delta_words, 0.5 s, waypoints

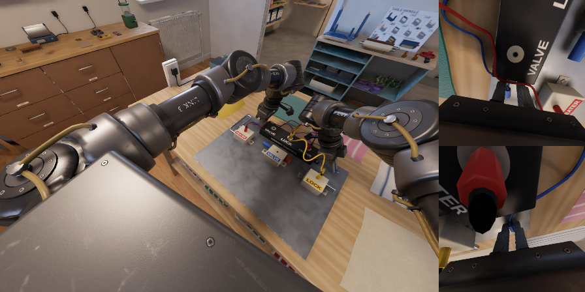R 459 539 297, 42 84 -35, 69 -5 72, 13. L 211 533 532, -6 100 5, -69 -1 -72, 22. Base. Camera 560, 0 80 60, 100 0 0

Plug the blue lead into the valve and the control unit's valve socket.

R left 13 up 74 away 6 tipaway 10 cw 3 tipleft 6 close 13 L left 5 up 19 away 6 tipaway 11 cw 4 tipleft 4 open 3 B500500500
